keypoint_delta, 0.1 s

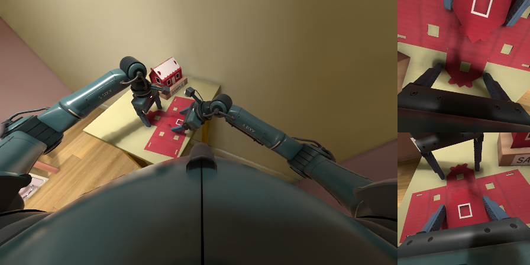R -85 434 358, -75 62 22, 27 0 96, 86. L -197 437 392, 3 100 -1, -28 0 -96, 98. Base. Camera 451, 0 82 57, 100 0 0

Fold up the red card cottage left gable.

R499508500505503502502504494 L501507500497500500497501500 B500500500
